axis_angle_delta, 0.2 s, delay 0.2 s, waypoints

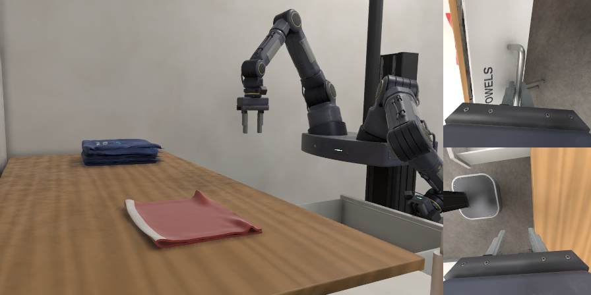R 455 -94 982, -1 0 -100, 100 -1 -1, 49. L 192 373 696, 82 0 -57, -57 -1 -82, 12. Base. Camera 1153 1147 1086, -42 -90 -12, -91 42 1

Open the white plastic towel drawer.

right position: 0.0 0.0 0.0; rotation: -0.01 1.00 -0.06 0.6
left position: -0.4 0.3 0.0; rotation: 0.70 0.15 0.70 0.9; gripper: 0.0
base: -0.1 0.0 0.0
